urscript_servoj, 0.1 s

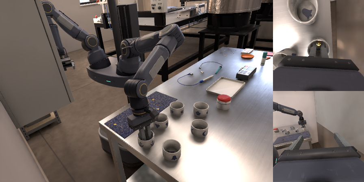R joints 16 32 -4 138 97 69 0, 387 -71 204, 47 88 -7, 88 -47 2, 110. L joints -107 -54 -122 82 101 -64 71, 447 560 23, 7 16 -98, 93 -36 0, 14. Torso joints 448. Camera 853 898 545, -65 -58 -49, -61 78 -11
servoj([0.2744, 0.5521, -0.0723, 2.4092, 1.7014, 1.2031, 0.0036]) # right
rq_move(0) # right
servoj([-1.8695, -0.9486, -2.1213, 1.4311, 1.7605, -1.1251, 1.2479]) # left
rq_move(224) # left
set_torso([0.448])

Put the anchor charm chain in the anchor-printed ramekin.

servoj([-1.8720, -0.9505, -2.1236, 1.4305, 1.7580, -1.1265, 1.2519]) # left
rq_move(212) # left
